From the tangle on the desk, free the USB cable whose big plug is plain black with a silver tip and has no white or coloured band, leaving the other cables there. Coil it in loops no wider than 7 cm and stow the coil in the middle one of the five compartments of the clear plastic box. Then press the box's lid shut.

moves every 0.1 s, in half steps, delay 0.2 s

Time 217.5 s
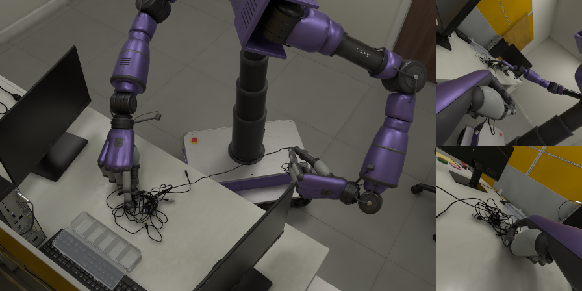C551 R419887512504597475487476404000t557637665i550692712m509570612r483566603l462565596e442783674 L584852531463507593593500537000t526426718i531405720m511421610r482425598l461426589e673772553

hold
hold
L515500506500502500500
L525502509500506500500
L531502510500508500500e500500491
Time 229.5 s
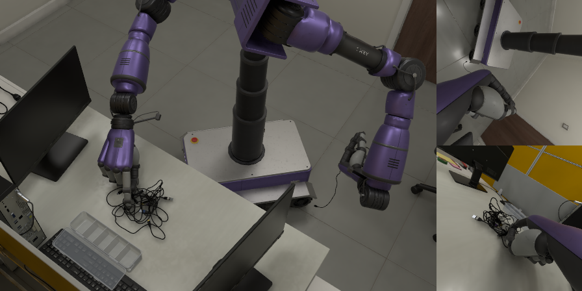C551 R419887512504597475487476404000t557637665i551692712m509570612r483566603l462565596e442783674 L659869565534476591537415464000t526426718i531405720m511421610r482425598l461426589e673772557

Ri499500501
hold
hold
hold
hold
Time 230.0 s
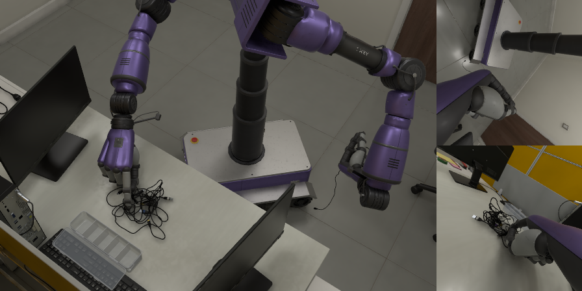C551 R419886512504597475487476404000t557637665i550692713m509570612r483566603l462565596e442783674 L659869565534476591537415464000t526426718i531405720m511421610r482425598l461426589e673772557

Ri500500499
hold
hold
hold
hold
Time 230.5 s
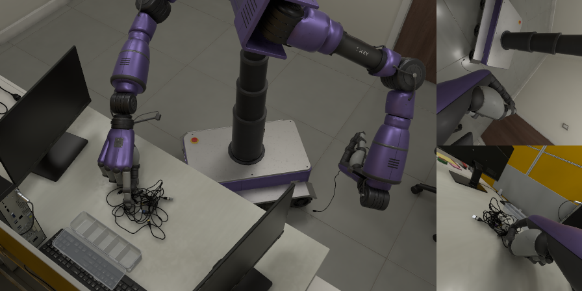C551 R419887512504597475487476404000t557637665i550693712m509570612r483566603l462565596e442783674 L659869565534476591537415464000t526426718i531405720m511421610r482425598l461426589e673772557

hold
hold
Ri500499500
hold
hold
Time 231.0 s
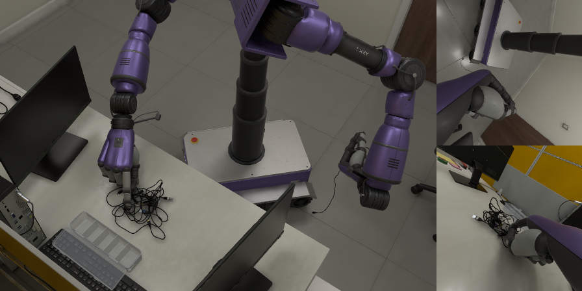C551 R419887512504597475487476404000t557637665i550692712m509570612r483566603l462565596e442783674 L659869565534476591537415464000t526426718i531405720m511421610r482425598l461426589e673772557

hold
Ri500500501
hold
hold
hold
